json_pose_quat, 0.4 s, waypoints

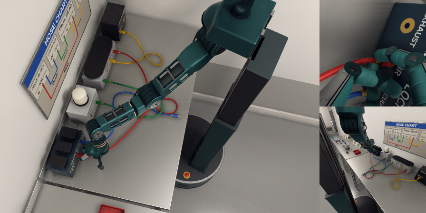R 379 532 49, 41 36 -84, 88 10 47, 18, tips 0 29 105, 10 6 148, -10 6 149. Base. Camera -41 755 1440, 16 -40 -90, -88 -47 5
{"arm": {"position": [0.379, 0.532, 0.049], "rotation": [0.044, 0.607, 0.742, 0.281], "gripper": 0.018, "thumb": [0.000, 0.029, 0.105], "index": [0.010, 0.006, 0.148], "middle": [-0.010, 0.006, 0.149]}, "base": [0.000, 0.000, 0.000]}

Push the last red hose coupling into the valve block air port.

{"arm": {"position": [0.375, 0.530, 0.050], "rotation": [0.046, 0.608, 0.740, 0.284], "gripper": 0.004, "thumb": [0.000, 0.029, 0.104], "index": [-0.006, -0.004, 0.138], "middle": [0.006, -0.003, 0.138]}, "base": [0.000, 0.000, -0.001]}
